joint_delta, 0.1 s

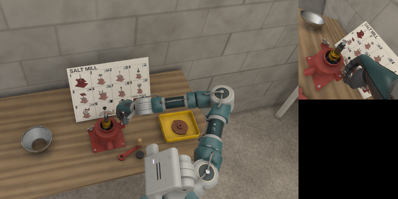R joints 101 61 -116 115 55 -48 60, 544 -187 914, 1 1 -100, 98 19 1, 8, tips 15 33 124, 24 57 125, 6 55 125, -10 43 55, -22 42 51. Torso joints 676. Base. Camera -87 302 2153, 42 -43 -80, -61 -78 10

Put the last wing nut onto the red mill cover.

R498496500497505499499492t502512497i499494498m500496498r500499500l500500500 B500500500
